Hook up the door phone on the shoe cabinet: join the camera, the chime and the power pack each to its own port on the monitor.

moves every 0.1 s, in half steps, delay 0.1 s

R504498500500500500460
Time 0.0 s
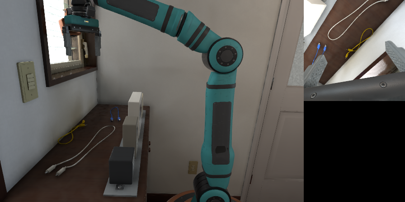C515 R435508427500600500440500420110

R504502505500500500460
R506510510498502499460
R511524522498506496460
R514540536496510495476
R520558550494512494500
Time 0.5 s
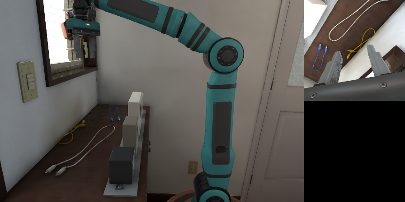C515 R436512430502600499438500421045

R524572564492516493500
R528584573493520492500
R526594579493522492500
R527598582494522494500
R527598582494522494500
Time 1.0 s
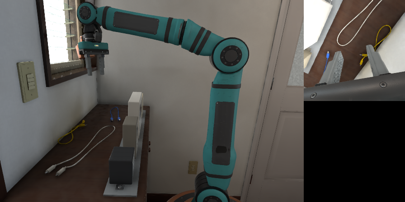C515 R441533448508599491426500433045

R530596581494522494500
R527596582494522494500
R527596582494522494500
R527596582493522496500
R527598582493522496500
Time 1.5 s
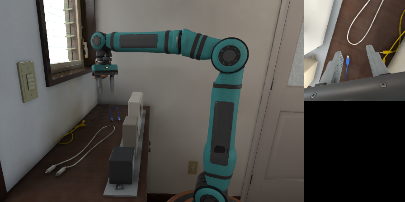C515 R447554465510598484416500446045

R527598582493522496500
R525596581493522496500
R525592578491520495500
R521582569493518496500
R519568556493514496500
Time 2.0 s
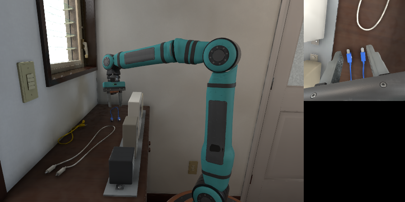C515 R453579486510596475407499463045

R514550540495510497500
R511532529495506497500
R506516517
R503506506
hold
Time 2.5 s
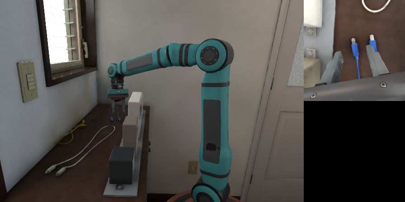C515 R455587492510595470405500467045

hold
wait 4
R501496498
hold
hold
R503498499
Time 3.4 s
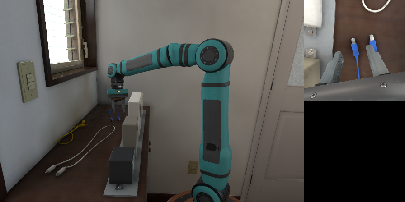C515 R455587492510595471405500467045

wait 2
R499502497502502488471
R497510498504502472500
R493520496505502455500
R490526497507502447500
R493526496506502457500
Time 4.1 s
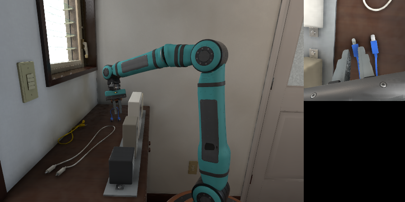C515 R454590492528592473407519469016

R498522496504502477500
R504512498
R503506499
hold
hold
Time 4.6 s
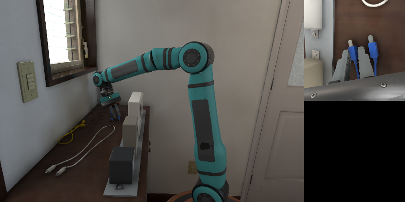C515 R453594491541587475411534471016

hold
R503498499
hold
hold
R503500499
R502502501
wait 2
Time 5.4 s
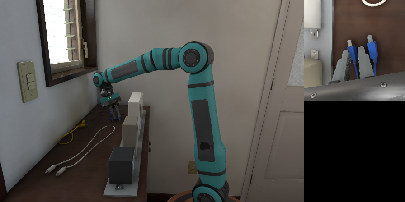C515 R453595492541587474411534471016

hold
hold
R501500498498500499500
R501502498
hold
R503502499
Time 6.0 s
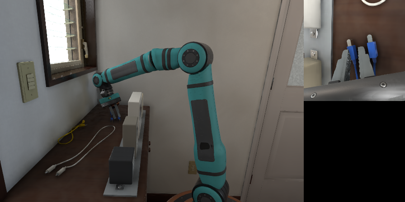C515 R453595492542587474411534470016

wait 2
R507502499
R512502502
R517502503
R517504503
R512506502
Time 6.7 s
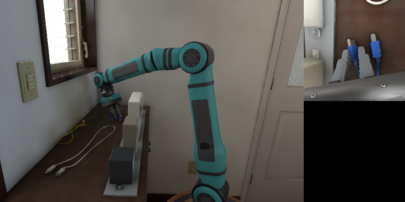C515 R455595492542587474411534470016

R511508501
R509508500497500510500
R507506499495500520500
R507502499490500534500
R507504499489500540500
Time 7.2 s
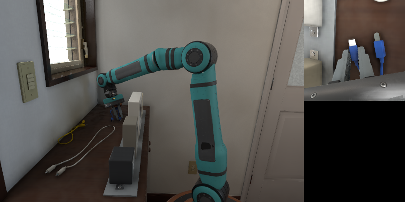C515 R457596493532590471408523469016

R506504501487500539500
R503502502490500534485
R502500501493500521500
hold
hold
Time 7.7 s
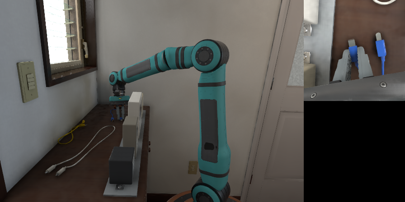C515 R457597493512593464405500468013

hold
hold
hold
hold
hold
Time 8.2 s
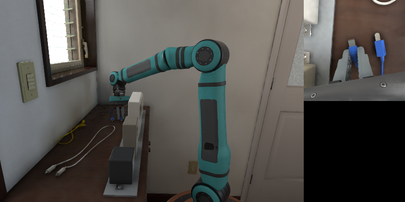C515 R457597493512593464405500468013

hold
hold
hold
hold
hold
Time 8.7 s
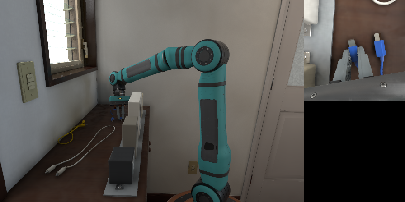C515 R457597493512593464405500468013

hold
R501490498
R503480495502502501500
R501468482503506502500
R500456468504512500500
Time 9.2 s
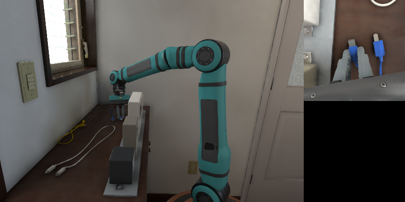C515 R457595492511593465405500470013

R497444448507518499500
R498436430513526498500
R497434408515534497500
R496434394516538495500
R493436386516542495500
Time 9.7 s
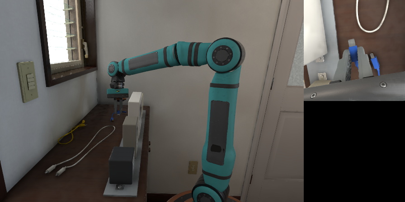C515 R456581475506596473400504492013

R494438384517542494500
R497438383517542494500
R499440384516544493500
R507444387511550493500
R518450391506558497500
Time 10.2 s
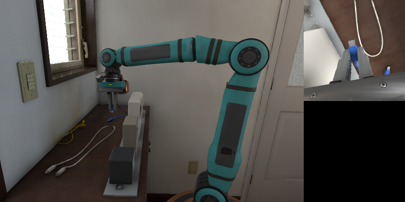C515 R456567448504599485405508529013

R535456398503570502500
R551462402503578506500
R568472417503584511500
R582482432502584513500
R597490454503580511500
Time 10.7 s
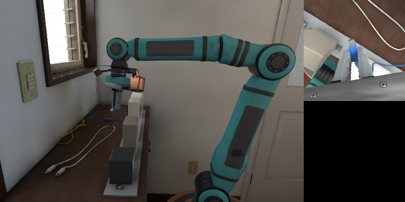C515 R465560428492599489434503575013

R606496475501574507500
R611506498500562504500
R608518520497550505500
R597534536498536508500
R581550548497528514500
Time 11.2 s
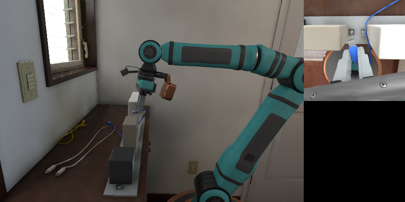C515 R490562426482598496480500598013

R556566555497520517500
R534576558499516522500
R511580554500512521500
R497576549502512517500
R489564535503510511500
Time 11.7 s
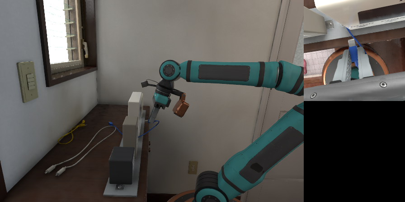C515 R500580439466594497496501600013

R485550522502508508500
R487534511
R491520504
R495508502
hold
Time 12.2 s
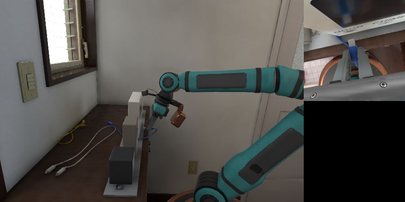C515 R497587442462593499499500600013

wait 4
R498500499
hold
hold
hold
R495500502
R489500503
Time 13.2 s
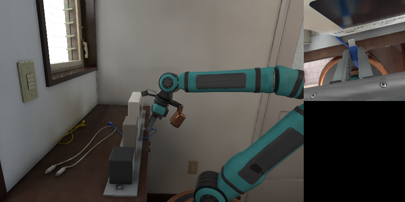C515 R497588442462593499499500600013

R483500502
R481498501
R484498500
R488498500
hold
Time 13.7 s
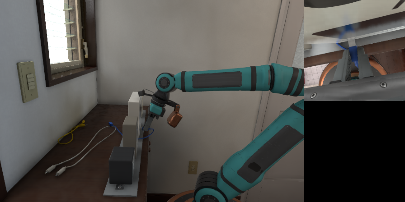C515 R494588443462593499499500600013

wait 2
R493502501
R487504499
R481504501
R479506500
hold
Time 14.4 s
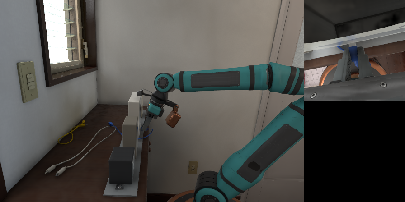C515 R492588443462593499499500600013

R486506501
hold
hold
R497502501
R500500500500500500512
hold
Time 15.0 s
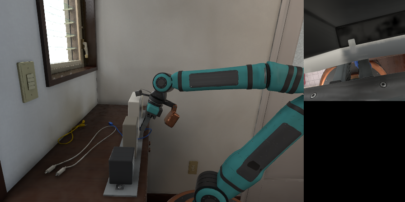C515 R491588443462593499499500600013

hold
R500498500
R502496501
R504490500
R509482500502498501500
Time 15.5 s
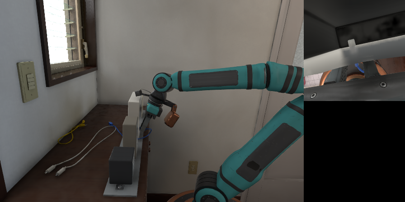C515 R491588443462593499499500600025

R513466501502490501500
R519448504503476502519
R524428507506456501500
R529414510508440502500
R530408512510424503500
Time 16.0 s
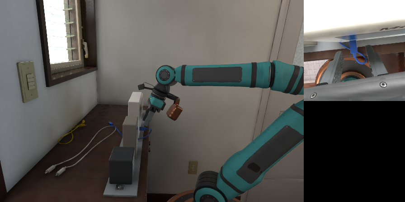C515 R495577444462592495480497598044

R528408516510414506500
R522410517510404506500
R517412519509398508500
R503420520508392507500
R488432521506388506500
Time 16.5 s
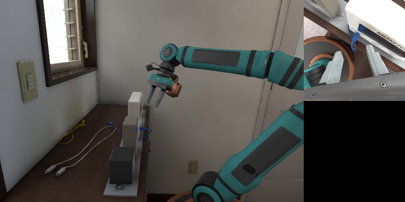C515 R500556447468592475420488558044

R465452521503386502500
R444468521504384498500
R425482522505384496500
R416492522507382495500
R412498521508384498500
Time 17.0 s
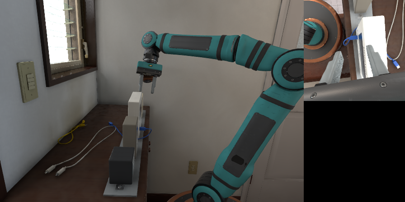C515 R492546452496593463403487479044

R413498520508384498500
R417504520507384499500
R426514520506384501500
R437528522505382503500
R448540523505382503500
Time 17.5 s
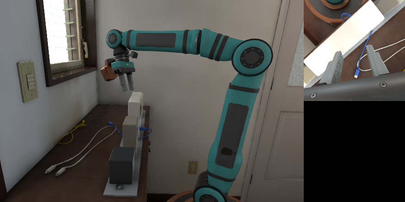C515 R470548458527595484471492405044

R456552526503382502500
R464562528503382502500
R468568528503382502500
R471570527503382502500
R469572526502382504500
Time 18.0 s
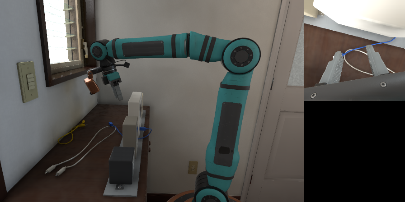C515 R460562464527595515562495421044

R468572528502382504500
R468572528502384504500
R468572528502388505500
R470566524500400504500
R475556520500414504500
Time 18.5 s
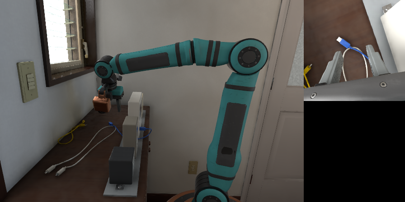C515 R452580471501595531600498503044

R482542515500436504500
R487528511500456504500
R494514506499476502500
hold
hold
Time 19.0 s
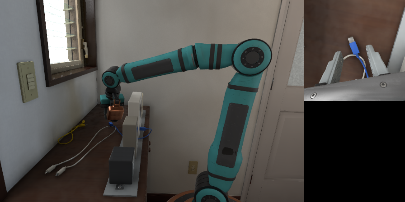C515 R448588474487595528590500543044

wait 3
R503498499
hold
hold
R503498499500498500486
R503506499
R502514501500500500500
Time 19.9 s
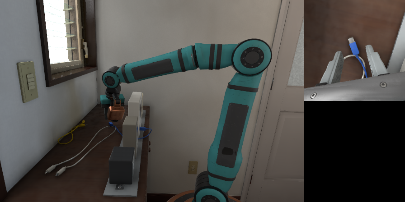C515 R448588474487595527590500544032

R499528502
R497536501500502500500
R500536500
R500530500
R503520499
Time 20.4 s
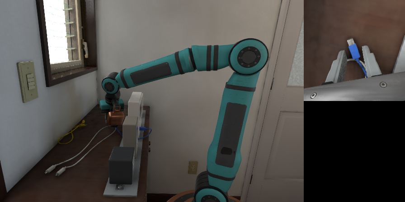C515 R448596474487595528590500543030

R500512500
hold
R503500499
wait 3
R503502499
hold
hold
R503500499500500500470
R503498499
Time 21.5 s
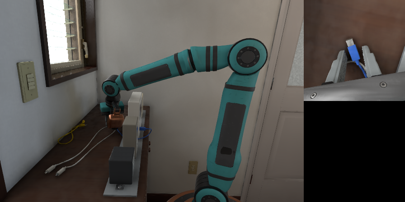C515 R448598474487595528590500543030

hold
hold
hold
hold
R501490498
R502482497
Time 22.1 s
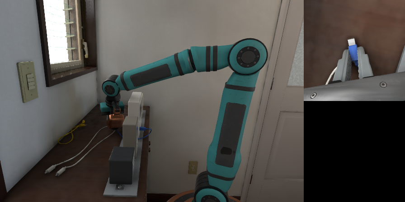C515 R448598474487595528590500543013

R502468488498500499500
R503458474498498496500
R505446455497496494500
R506438437496492491500
R510436418493488487500
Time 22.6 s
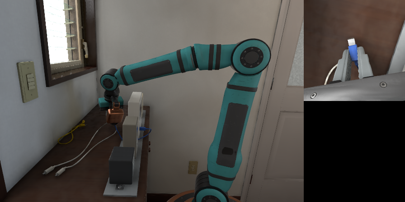C515 R448588466490596526589497546013

R515436405493484484500
R523438398494474483500
R534440400495462484500
R545444404498448487500
R557446408500438488500
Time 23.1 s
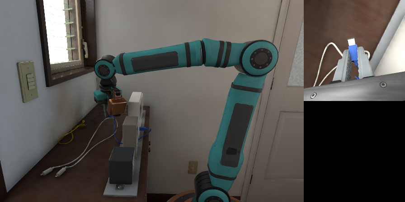C515 R454574444496598521574489566013

R567448414502430492500
R576452423503428495500
R586462438501436498500
R593472454500448500500
R600484474498464503500
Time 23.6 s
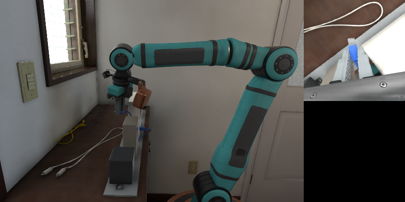C515 R471564427489597519531485594013

R605494488496478507500
R604510495492488509500
R599526492490492513500
R583542476490490513500
R565550459489484515500
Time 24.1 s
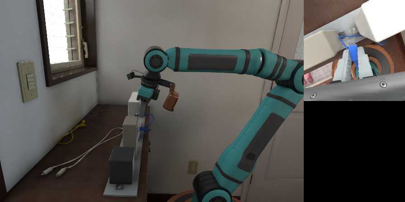C515 R493566425479597513520491598013

R541560440491478516500
R522564432493474517500
R505564434494476515500
R496560442493480512500
R487550458495488509500
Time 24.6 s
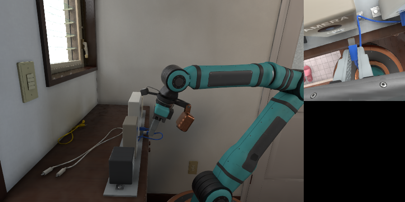C515 R500582411465594502503499600013

R486540472496492507500
R487526486
R492516493
R494508499
hold
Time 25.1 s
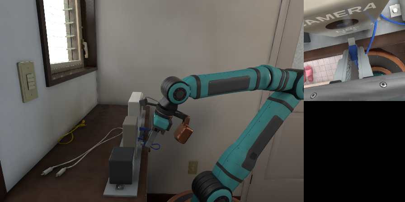C515 R498588407462593499499501600013

R498500499
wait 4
R497500498
hold
hold
hold
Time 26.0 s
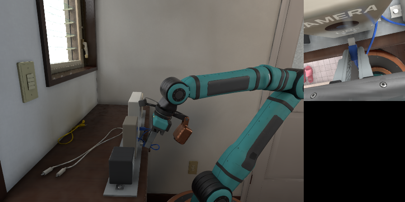C515 R497589407462593499499501600013

R497498498502500497500
R492496498502500492500
R488496498500500491500
R485496498500500491500
R488498498
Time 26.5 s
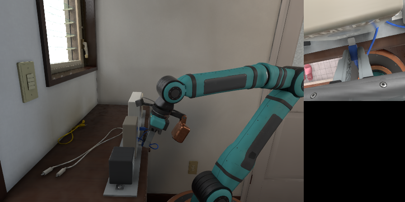C515 R495588407467594500499500600013

R489498499
hold
hold
hold
R494502499
R487504499
